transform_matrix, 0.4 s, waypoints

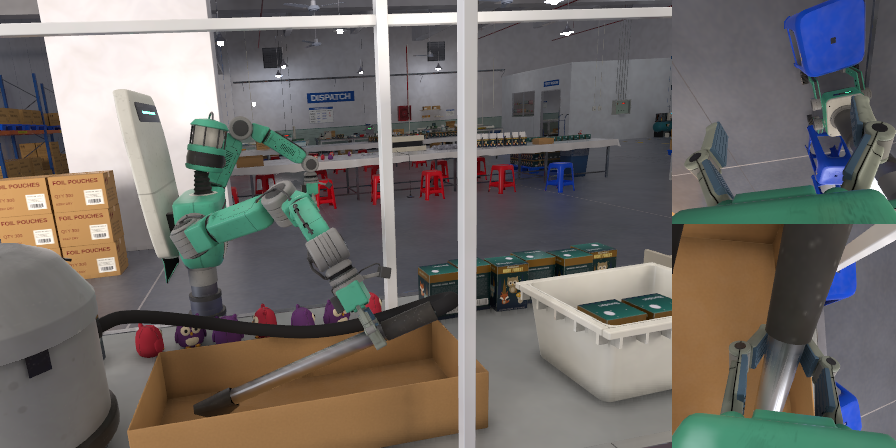R 463 -889 199, 40 -34 -85, -30 -93 24, 27. L 482 314 254, 0 0 -100, 0 -100 0, 116. Base. Camera 247 -1736 646, 16 96 -22, 98 -18 -6
right matrix: 0.869 -0.296 0.395 0.463 -0.159 -0.925 -0.344 -0.889 0.468 0.237 -0.851 0.199; gripper: 0.027
left matrix: 1.000 0.000 -0.003 0.482 0.000 -1.000 0.000 0.314 -0.003 0.000 -1.000 0.254; gripper: 0.116
base: 0.000 0.000 0.000

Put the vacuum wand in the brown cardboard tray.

right matrix: 0.913 -0.266 0.308 0.472 -0.148 -0.922 -0.357 -0.892 0.379 0.280 -0.882 0.086; gripper: 0.000
left matrix: 1.000 0.000 -0.002 0.481 0.000 -1.000 0.000 0.315 -0.002 0.000 -1.000 0.254
